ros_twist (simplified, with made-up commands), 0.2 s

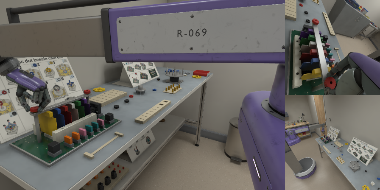R 752 -112 140, 9 4 -99, -83 -55 -10, 20, tips 13 29 122, 24 63 123, 7 65 122, -8 28 65, -16 31 57. Base. Camera 229 359 394, 29 -90 -32, -95 -31 2

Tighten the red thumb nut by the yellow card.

twist: {linear: {x: 0.002, y: -0.001, z: 0.000}, angular: {x: 0.00, y: 0.01, z: -0.21}}
gripper: {position: 0.005}
thumb: {thumb_x: 0.008, thumb_y: 0.003, thumb_z: 0.000}
index: {index_x: 0.000, index_y: 0.000, index_z: 0.000}
middle: {middle_x: 0.000, middle_y: 0.000, middle_z: 0.000}
ring: {ring_x: 0.000, ring_y: 0.000, ring_z: 0.000}
little: {little_x: 0.000, little_y: 0.000, little_z: 0.000}
cmd_vel: {linear: {x: 0.000, y: 0.000}, angular: {z: 0.00}}
